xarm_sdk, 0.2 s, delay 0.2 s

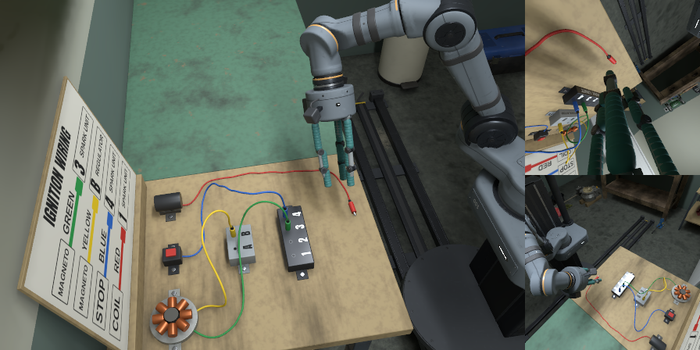R 475 -83 89, -4 58 -81, -100 -7 0, 42. Base. Camera 693 509 870, -5 -63 -78, -99 14 -5
arm.set_servo_cartesian([475.4, -83.2, 89.2, -179.8, 35.7, -85.6])
arm.set_gripper_position(279)
base.move(0.0, 0.0, 0.0)

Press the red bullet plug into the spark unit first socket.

arm.set_servo_cartesian([459.1, -98.4, 76.3, -194.8, 44.7, -105.4])
base.move(0.0, 0.2, 0.0)
